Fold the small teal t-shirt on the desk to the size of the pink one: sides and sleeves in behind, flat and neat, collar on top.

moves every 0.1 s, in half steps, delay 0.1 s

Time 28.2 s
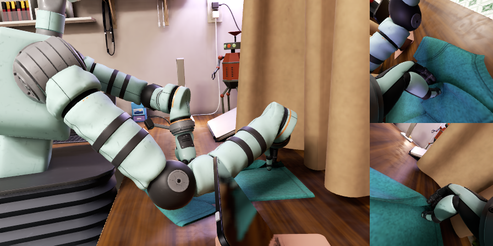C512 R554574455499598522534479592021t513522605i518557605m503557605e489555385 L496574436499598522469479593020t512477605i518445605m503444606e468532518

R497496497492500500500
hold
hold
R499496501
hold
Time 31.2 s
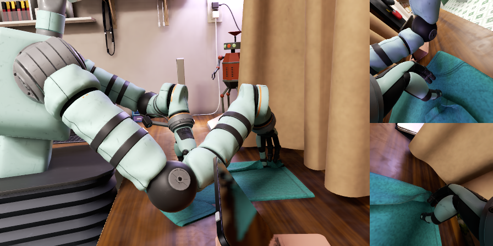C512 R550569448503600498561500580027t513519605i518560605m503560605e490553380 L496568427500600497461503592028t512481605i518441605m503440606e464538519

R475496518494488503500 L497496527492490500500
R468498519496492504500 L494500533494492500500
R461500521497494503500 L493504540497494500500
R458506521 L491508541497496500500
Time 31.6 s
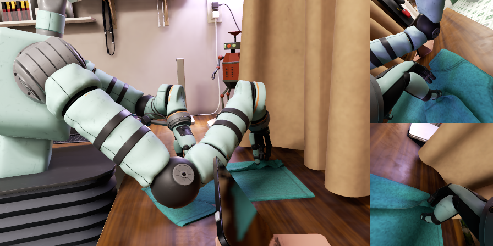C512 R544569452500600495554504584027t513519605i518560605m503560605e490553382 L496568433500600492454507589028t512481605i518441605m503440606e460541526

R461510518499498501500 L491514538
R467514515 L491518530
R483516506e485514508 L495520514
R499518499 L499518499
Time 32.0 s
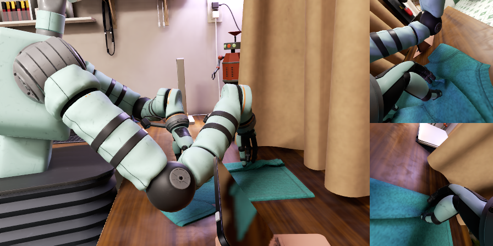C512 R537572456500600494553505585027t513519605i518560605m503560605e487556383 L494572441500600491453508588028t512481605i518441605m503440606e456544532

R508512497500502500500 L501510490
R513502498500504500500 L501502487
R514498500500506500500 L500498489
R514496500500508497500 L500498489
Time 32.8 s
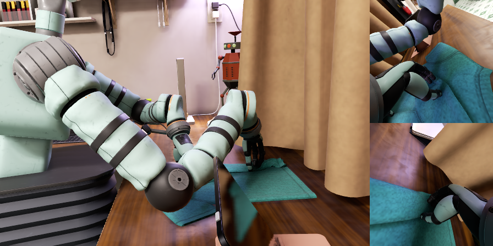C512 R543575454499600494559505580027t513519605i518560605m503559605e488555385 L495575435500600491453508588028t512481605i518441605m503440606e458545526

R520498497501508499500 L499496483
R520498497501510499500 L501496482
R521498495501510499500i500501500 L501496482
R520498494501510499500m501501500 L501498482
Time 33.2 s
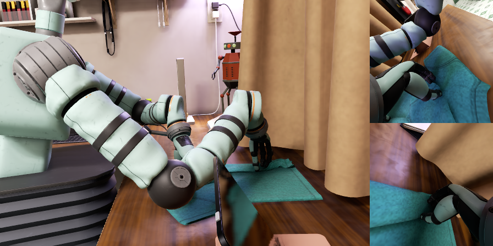C512 R548575454500600495565504576027t513519605i517559606m503559605e489555385 L496575431500600491453508588028t512481605i518441605m503440606e459545523

R521496492500510500500i501501500 L501498482
R521496489500510500500 L501496482
R518496487501510499500 L501498482
R517496485501508499500i500501499 L499498480
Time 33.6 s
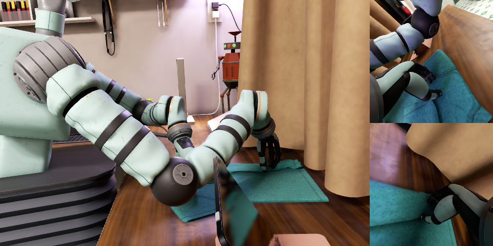C512 R553575451499600496570503571028t513519605i518559606m504560605e490554385 L496575427500600491453508588028t512481605i518441605m503440606e460544519

R514498483499508499500m499500500 L499498480
R509498481499510499500 L499498483
R505498480500512500500 L498496484
R502498480500510500500 L498494484
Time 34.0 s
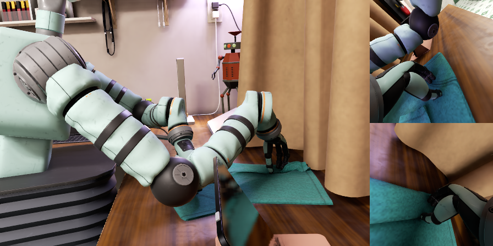C512 R556575447500600496575503566028t513519605i518560605m503560605e490554384 L497575423500600491453508588028t512481605i518441605m503440606e461544515

R498496482499510499500 L500492486
R497494483499508499500i500500501 L500490489
R494488486500506500500 L498488490
R494484489500506500500i499499501 L498488490
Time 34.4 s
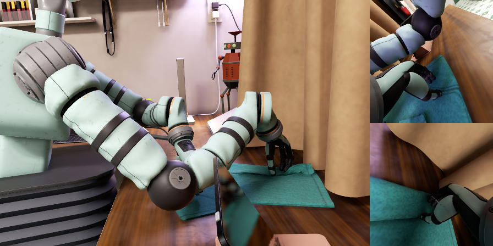C512 R556575443500600496580503560028t513519605i518561605m503560605e489554381 L497574420500600491453508588028t512481605i518441605m503440606e462543512

R493482490i500499500 L498486490
R493484493500504500500 L498488493
R496488496 L499492499
hold
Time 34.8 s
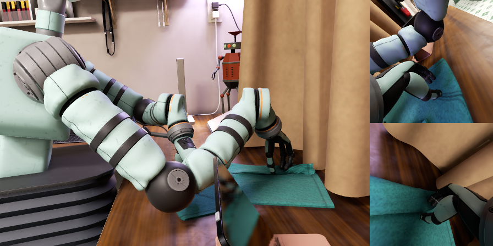C512 R555572441500600496582502558028t513519605i518560606m503560605e489554380 L497572418500600491453508588028t512481605i518441605m503440606e463542510

hold
L497496500
hold
R496486502e500492503 L497488500e497494497
R496472502e500472500 L497476500e494474497
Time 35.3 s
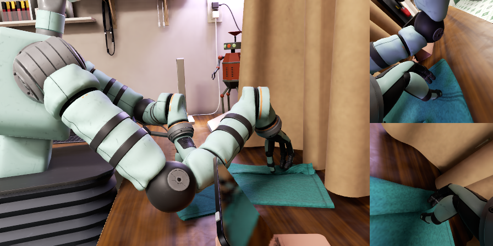C512 R555571441499600496582503558028t513519605i518560606m503560605e489553380 L497572418500600491453508588028t512481605i518441605m503440606e462542510

R497460500500500497500e498450496 L497462500500500497500e493452499
R497450500e496440496 L496452502e492440500
R496444502e499436499 L496446502e493436499
R496446502e500438500 L497448503e491438497
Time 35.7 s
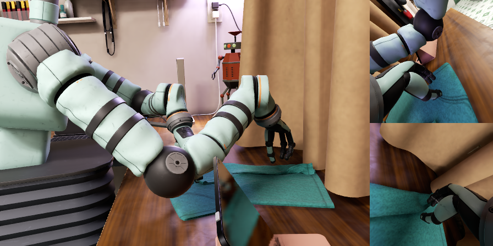C512 R555562441501600496582501558028t513519605i518560606m503560605e488541379 L497562417501600491453508588028t512481605i518441605m503440606e461529510

R499454501e496442502 L500454503e490444496
R499458501e494446503 L499458501e489448495
R497458500e494446503 L497458500e489448495
R497458500e494446503 L497458500e490448496
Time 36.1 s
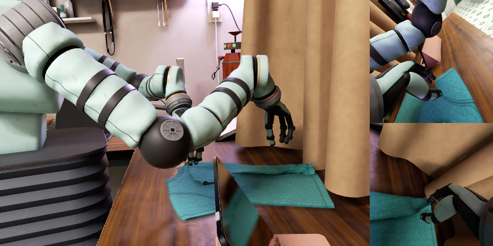C512 R555552441501600496582502558028t513519605i518560606m503560605e487529379 L497553418501600491453508588028t512481605i518441605m503440606e459517510

R497458500e496448504 L496458502e490448496
R499458501e496450504 L497460503e490450496
R497460503e496450504 L499460501e490454493
R496462502e496450504 L499460501e490454493
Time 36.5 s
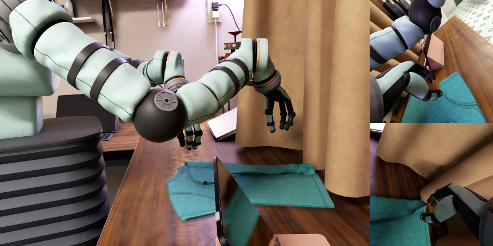C512 R555543441501600496582502558028t513519605i518560606m503560605e486517379 L497544418501600491453508588028t512481605i518441605m503440606e456506509

R497458500e496450504 L499458501e491450495
R497460500e497450506 L496458502e491452495
R497462500e497450506 L496460502e491454495
R499468501499500501500e495452506 L497468500e490458493
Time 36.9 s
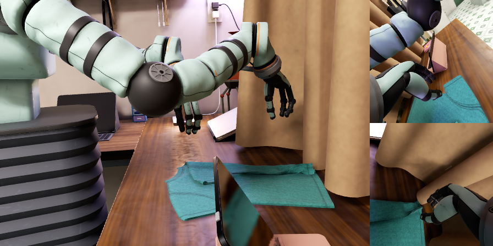C512 R555535441500600496582502558028t513519605i518560606m503560605e484506380 L497535418501600491453508588028t512481605i518441605m503440606e454495508

R499480501e496464507 L497478500499500501500e491468492
Re497484503
R497498500 L499498501
hold
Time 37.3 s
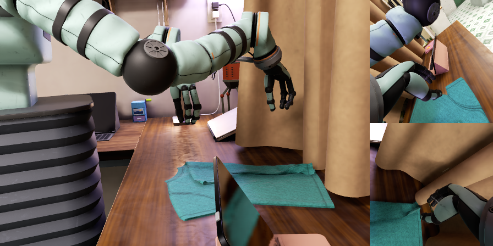C512 R555532441500600496582503558028t513519605i518560606m503560605e484502380 L497532417500600491453508588028t512481605i518441605m503440606e453491507

hold
hold
R484492491t500499500i500501500m500501500 L495492514503498500500
R472490480503498500500t500497500i500503500m500502500 L495492526
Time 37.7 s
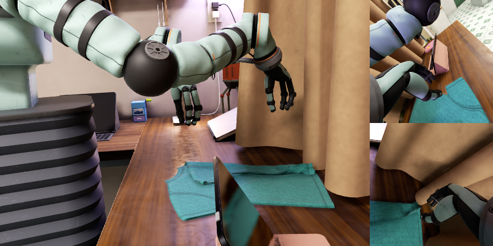C512 R555532441500600496582503558028t513519605i518560606m503560605e483502379 L497532418500600491453508588028t512481605i518441605m503440606e453491508

R468490476m500503500 L495492531503496500500
R467490474503498500500 L495492534504496501500m500501500
R464490471503498500500t500497500i500503500m500503500 L495492537506496500500
R461492471503498500500i500502500 L496492540504496498500t500499500i500501500
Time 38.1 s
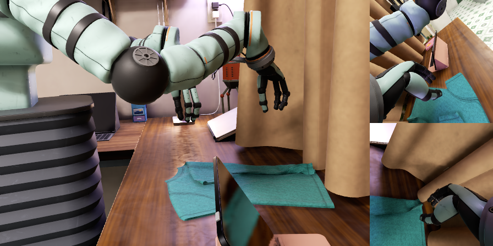C512 R548531435500600498581501559033t513516605i518563606m503563605e478505370 L497531425500600494451505587028t512481605i518441605m503441606e453490514

R457492470503498500500t500495500i500504500m500504500 L497494544503496500500
R454492470501496501500t500498500i500502500m500502500 L497494547504494501500
R451492473501494501500t500495500i500505500m500505500 L497492550506494500500
R450494475501494501500t500498500i500502500m500502500 L499492551504494501500i500501500m500501500
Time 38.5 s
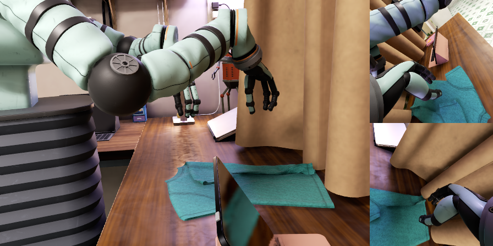C512 R539530428500600500579500561040t513513605i518566606m503566605e472507361 L497531435500600497447503585026t512480605i518441605m503441606e451489523

R446496479500492500500t500494500i500506500m500506500 L500494555503494500500
R444496483500492500500t500498500i500502500m500502500 L500494558503494500500t500499500
R443496488500490500500t500493500i500506500m500506500 L502494562503494500500
R443496490499490501500t500498500i500502500m500502500 L503496566503494500500t500498500i500501500m500501500
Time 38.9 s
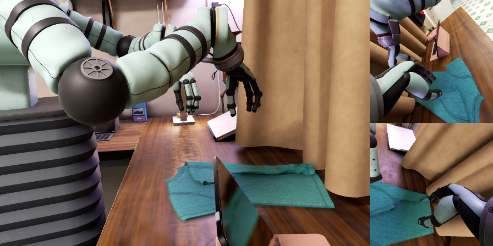C512 R527529424501600501576499565049t512508605i518571606m503571605e465508352 L498530447500600500443501582025t512479605i518442605m503442606e448488532

R443496496499490501500t500493500i500507500m500507500 L505496568501494501500
R443498502500488503500t500497500i500503500m500503500e475508485 L508496571501492501500t500498500i500502500m500502500
R446498507499488501500t500493500i500507500m500507500e480508492 L511496568500492500500t500495499i500503499m500502499
R448498514500490500500t500496500i500503500m500503500 L515496563500494500500t500498500i500502500m500503500
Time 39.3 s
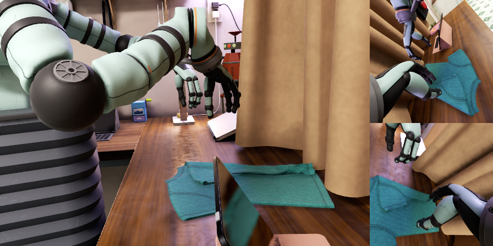C512 R515529424500600500570500572061t512503605i518576606m503576605e459509348 L500530462500600500439500579021t513477605i518444605m503444606e443487542

R451498520500490500500t500495500i500505500m501505500 L520496555500494500500t500496499i500502499m500502499
R454498523499490501500t500497500 L525498546t501492498i500505499m500503499
R458498527499490501500t500497500i500503500m500503500 L529498533500496500500t500499500i500501500m500501500
R461496529500490500500t500497500i499502500m500503500 L535498522t500495499i500503500m500502500
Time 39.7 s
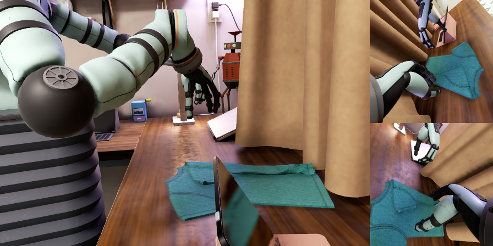C512 R504530428500600500564500577072t512497605i518582606m504581605e458510349 L505530474500600500436500577012t513471603i517448604m503447605e442485546

R464496532501492501500 L538496506501498499500t500503501i500499501m500501501
R467496532501492501500t500498500i500502500m500502500 L539496496t500499500i500501500m500501500
R470496529500494500500 L541496489t501494498i500504499m500502499
R473496529500494500500t501499500i500501500m500502500 L542496485t500502500i500499500m500501500
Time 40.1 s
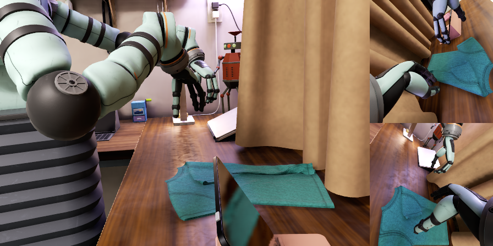C512 R497530435500600500559500581077t512494605i518585606m503584605e459512353 L514530474500600501435499576011t513471604i517448605m503448605e446484540

R474498528500494500500e502514524 L541496483t500499500i500501500m500501500
R477496525500494500500 L535496483t499505502i500498501m500500501
R486496515 L518496490
hold
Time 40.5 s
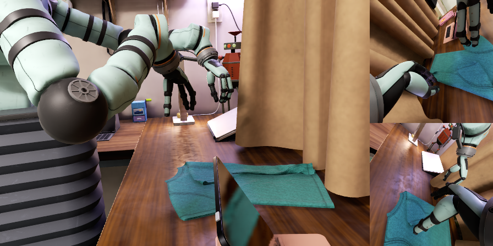C512 R493529441500600500556500583079t513493604i518585606m503586605e460514357 L523530471500600501435499576011t513472604i518449605m503449605e451483533

R496498502
hold
hold
R499496501 L497498503
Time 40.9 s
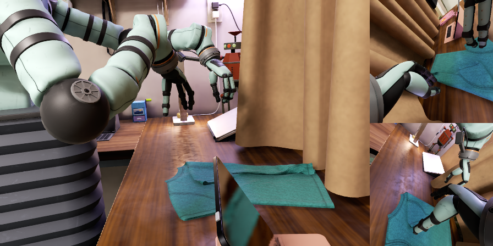C512 R492530441500600500556500583079t513493604i518585606m503586605e460514357 L523530470500600501435500576013t513473605i518448605m503449606e451483533

R499496504 L499498504 B500500498
R497498506500498500500 L497496506 B500500497
R497498506 L495496509500498500500 B500500496
R497496509501498499500 L495496511 B499500494
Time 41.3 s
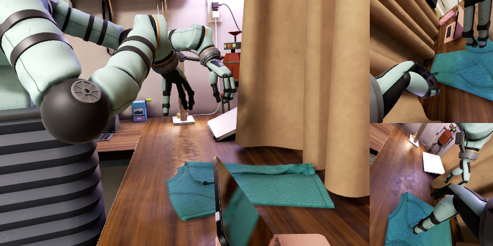C512 R492530441500600500556500583079t513493604i518585606m503586605e460514357 L523530471500600501435500576013t513473605i518448605m503449606e451483533

R499496510501496499500 L496496513500496500500 B499500493
R499496513500496500500 L496496516 B499500492
R500496514 L495498517500496500500 B499499491
R501498517500496500500 L495498520500496500500 B499499490
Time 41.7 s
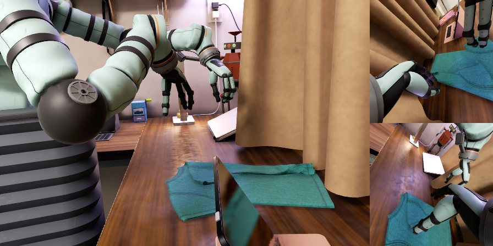C512 R492529441500600500556500583079t513493604i518585606m503586605e459514357 L523530470500600501435500576013t513473605i518448605m503449606e452483534

R499498516500494500500 L495498523500496500500 B499500489
R499496518500494500500 L494496524500496500500 B499500488
R499496521500496500500 L492496526500494500500 B499500487
R499496521500496500500 L492496529500494500500 B499499486
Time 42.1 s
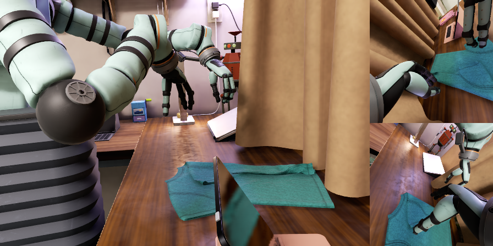C512 R492530441500600500556500583079t513493604i518585606m503586605e458515358 L523530471500600501435499576013t513473605i518448605m503449606e453483535

R501496523501494499500 L492496529500494500500 B499499485
R501498523501492499500 L494498530500494500500 B499500484
R501498525500492500500 L495498531500494500500 B498500483
R501496528500494500500 L494496536500492500500 B498499482
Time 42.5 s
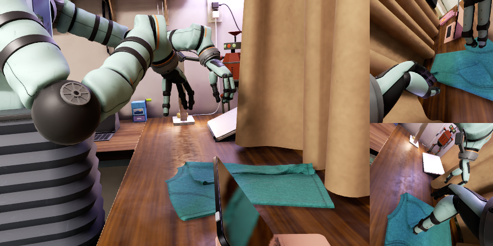C512 R492530441500600500555500583079t513493604i518585606m503586605e456515359 L523530471500600501435499576013t513473605i518448605m503449606e454483537

R498496528500494500500 L491496536500492500500 B498499481
R499496527500492500500 L491496536500492500500 B498500480
R501498528500492500500 L491498538500492500500 B498500480
R501498531500492500500e512504531 L491498541500492500500 B499499479
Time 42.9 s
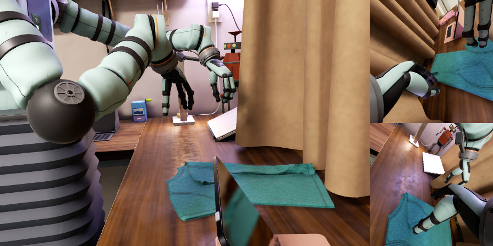C512 R492530441500600500556500583079t513493604i518585606m503586605e454514360 L523530471500600501435500576013t513473605i518448605m503449606e456483539

R502496532500490500500 L491496541500492500500 B498499478
R502496532501490499500 L493498540500490500500 B498499478
R500496533501492499500 L491496541500490500500 B498499478
R500498533500492500500 L490496543500492500500 B498499477
